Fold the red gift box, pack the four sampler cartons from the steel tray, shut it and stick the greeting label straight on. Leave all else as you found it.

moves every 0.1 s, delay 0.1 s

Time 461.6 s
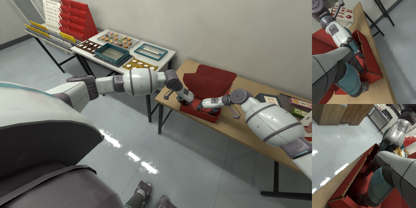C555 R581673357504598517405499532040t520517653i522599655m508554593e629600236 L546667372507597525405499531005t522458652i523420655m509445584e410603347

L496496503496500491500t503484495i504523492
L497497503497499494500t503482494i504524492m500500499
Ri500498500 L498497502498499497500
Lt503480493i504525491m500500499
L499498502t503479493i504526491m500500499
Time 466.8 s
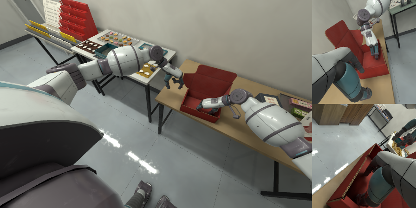C555 R582673357505598517405499532039t520517653i522599655m508554593e630600236 L525642391512598486401513508038t521482653i522401654m508445592e395587350

L496501536493482497500t500511500i500489500
L514505536495482496500t500511500i500489500
Ri500497500 L527509530498483495500t500511500i500490500
L536514511504489494500
L536517490510496494500e507513496
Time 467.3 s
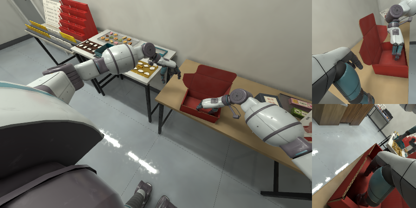C555 R581673357505598517405499532039t520517653i522599655m508554593e629600236 L529643407525595482405520477065t521500653i521383655m508445592e399592349

L518516476512502495500
L498511473512506495500
Rt505501500i500497500 L489510475512509496500
L492510476513512496500
Ri500498500 L499508479514513498500
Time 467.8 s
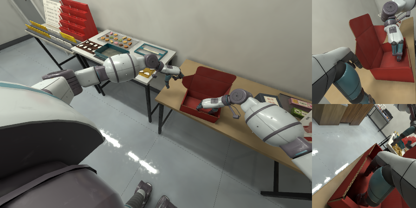C555 R582673357505598517405499532039t520517653i521598655m508554593e630600236 L533648397532595499406532489068t521502653i521382654m508445592e392594344

L504507483515512499500i501501500
L510504486517510501500
L514502487518508501500
Ri500499500 L519498490519506502500i502499500
L521497493519506503500
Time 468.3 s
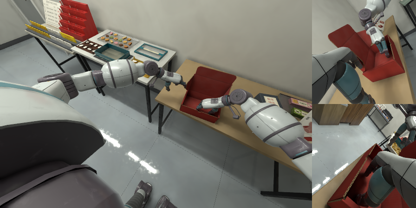C555 R581673357505598517405499531039t520517653i521599654m508554593e629600236 L536649389535591520407532514067t521502653i521384655m508445592e391596343

L525496496518505504500
L527495499517503505500i501497500
Rt505502500i501499500 L529496503514500505500
Rt505503501 L529497508511499504500i500495500
L528499515506499503500
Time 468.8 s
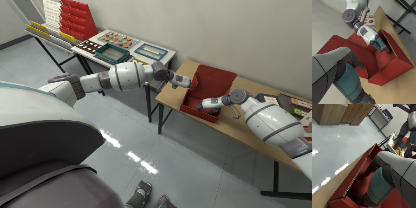C555 R582673357505598517405499531039t520517653i521599654m508554593e629600237 L548646389530584544406520527067t521502653i522385655m508445592e401601345

L524501519i499495499
L515502515
hold
Ri501498501
Rt505501500 L501501502i499498499
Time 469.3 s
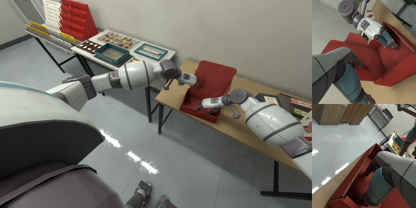C555 R581673357505598517405500532039t520518653i521599654m508554593e629600237 L555646394529583548405517527068t521502653i522381655m508445592e408602347

hold
L500501500
L489500486498500500500e485495497
R501512499 L476498471496500501500i498499500
R500503502500501499500i500499500 L465496466495502503500i499500500
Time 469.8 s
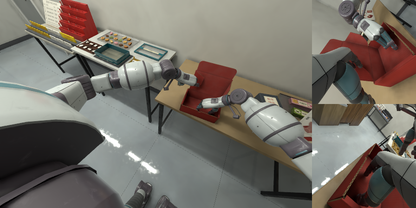C555 R581673357504598517405499532039t520517653i522599655m508554593e629600236 L554645392529584547405517527069t521502653i522380654m508445592e406601347

R500494508501503496500 L461496469493503505500i499501500
R499491521503506491500 L466491475491501507500
R499491532504507486500t498499500 L473485478488498508500i501501500
R496495537505506483500t497499500i500501500 L479481479486495509500
R497497538506504482500t497499500 L482480481486493509500
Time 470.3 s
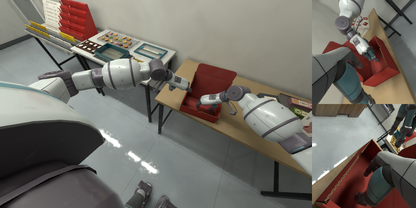C555 R582670364517597519408508538038t525518653i522598655m508554593e628597241 L536641376522591536404512526068t521502653i521381654m508445592e390592344

R499499537506501485500t498499500e487491531 L489487488490495506500
R504501533504500489500
R512501532502501494500
R519501533501502497500
R525501537501503499500
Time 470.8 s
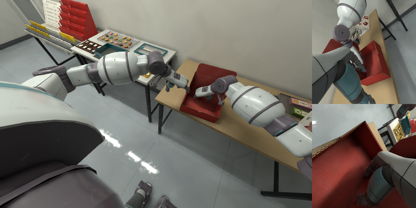C555 R584669382538589524413526542039t522517653i522599655m508554593e622593256 L531635371512596525402507519068t521502653i522382654m508445592e389588345

R527503539501504500500
R529502541500505500500
R529502541500505499500
R526502537501504499500e473489534
R522502530501504500500
